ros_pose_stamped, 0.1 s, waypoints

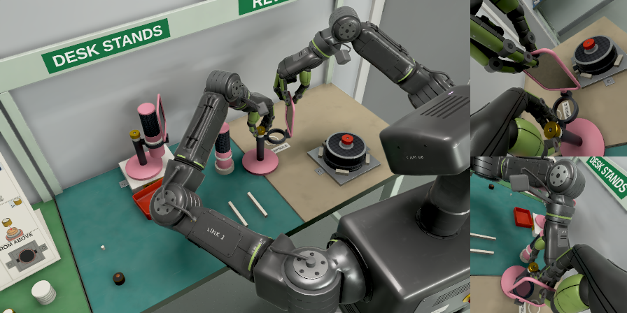R 501 12 1023, -1 6 -100, 38 92 5, 2, tips 14 37 124, 24 53 126, 6 55 124, -10 43 56, -22 42 50. L 523 89 931, 1 -1 -100, -39 92 -1, 17, tips 16 -30 124, 23 -62 125, 6 -61 125, -10 -43 56, -22 -41 51. Base. Camera -218 433 1647, 67 -24 -71, -38 -92 -4
right_pose: {position: {x: 0.5011, y: 0.0125, z: 1.0227}, orientation: {x: -0.193, y: -0.981, z: -0.027, w: 0.012}}
right_gripper: {position: 0.0019}
right_thumb: {thumb_x: 0.0142, thumb_y: 0.0373, thumb_z: 0.1238}
right_index: {index_x: 0.0237, index_y: 0.0532, index_z: 0.1262}
right_middle: {middle_x: 0.0064, middle_y: 0.0551, middle_z: 0.1243}
right_ring: {ring_x: -0.0098, ring_y: 0.0429, ring_z: 0.0560}
right_little: {little_x: -0.0219, little_y: 0.0420, little_z: 0.0505}
left_pose: {position: {x: 0.5229, y: 0.0888, z: 0.9309}, orientation: {x: -0.199, y: 0.980, z: -0.006, w: 0.004}}
left_gripper: {position: 0.0168}
left_thumb: {thumb_x: 0.0155, thumb_y: -0.0299, thumb_z: 0.1243}
left_index: {index_x: 0.0234, index_y: -0.0623, index_z: 0.1254}
left_middle: {middle_x: 0.0059, middle_y: -0.0610, middle_z: 0.1248}
left_ring: {ring_x: -0.0099, ring_y: -0.0430, ring_z: 0.0556}
left_little: {little_x: -0.0217, little_y: -0.0414, little_z: 0.0512}
base: {forward: 0.0000, left: 0.0000, turn_left: 0.000}

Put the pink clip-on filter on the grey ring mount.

right_pose: {position: {x: 0.5024, y: 0.0116, z: 1.0270}, orientation: {x: -0.195, y: -0.981, z: -0.023, w: 0.013}}
right_gripper: {position: 0.0306}
right_thumb: {thumb_x: 0.0147, thumb_y: 0.0228, thumb_z: 0.1237}
right_index: {index_x: 0.0240, index_y: 0.0714, index_z: 0.1250}
right_middle: {middle_x: 0.0056, middle_y: 0.0713, middle_z: 0.1246}
right_ring: {ring_x: -0.0098, ring_y: 0.0424, ring_z: 0.0595}
right_little: {little_x: -0.0219, little_y: 0.0405, little_z: 0.0540}
left_pose: {position: {x: 0.5227, y: 0.0892, z: 0.9245}, orientation: {x: -0.155, y: 0.988, z: -0.002, w: 0.003}}
left_gripper: {position: 0.0026}
left_thumb: {thumb_x: 0.0187, thumb_y: -0.0480, thumb_z: 0.1191}
left_index: {index_x: 0.0223, index_y: -0.0529, index_z: 0.1223}
left_middle: {middle_x: 0.0057, middle_y: -0.0543, middle_z: 0.1225}
left_ring: {ring_x: -0.0102, ring_y: -0.0425, ring_z: 0.0558}
left_little: {little_x: -0.0207, little_y: -0.0402, little_z: 0.0525}
base: {forward: 0.0000, left: 0.0002, turn_left: 0.001}
